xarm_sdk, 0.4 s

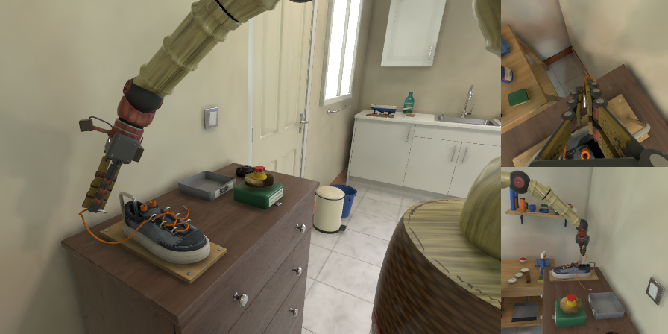R 819 -102 143, 37 32 -87, 65 -76 -1, 4. Base. Camera 354 389 440, 18 -92 -33, -98 -20 1
arm.set_servo_cartesian([818.6, -101.8, 142.9, -179.6, -29.3, 40.7])
arm.set_gripper_position(28)
base.move(0.0, 0.0, 0.0)

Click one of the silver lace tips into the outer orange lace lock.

arm.set_servo_cartesian([789.4, -120.2, 174.1, -179.7, -50.2, 24.0])
arm.set_gripper_position(2)
base.move(0.1, -0.1, 0.0)
